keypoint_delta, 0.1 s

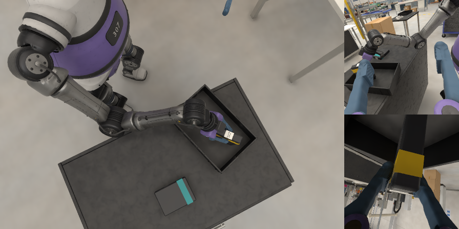R 203 901 79, 62 73 -28, 40 0 92, 27. L 123 685 480, -54 7 -84, -84 -6 54, 100. Camera 1025, 0 99 17, 100 0 0

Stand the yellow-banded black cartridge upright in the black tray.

R500502500484500463516500536 L500500500
